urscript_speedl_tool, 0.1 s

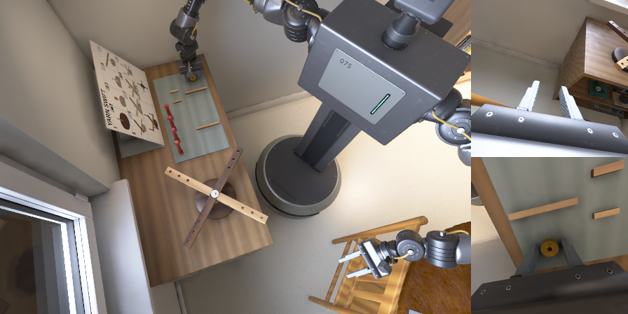R -183 1119 855, 0 100 0, -95 0 -32, 46. L 395 992 1, -68 67 -29, -40 0 92, 41. Base. Camera 1142, 2 93 37, 100 -2 0

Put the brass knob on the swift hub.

speedl(in_tool([-0.002, 0.003, 0.004, 0.00, 0.00, 0.00]), a=5) # right
rq_move(242) # right
speedl(in_tool([0.000, 0.000, 0.000, 0.00, 0.00, 0.00]), a=5) # left
rq_move(161) # left
set_base([0.000, 0.000, 0.00])
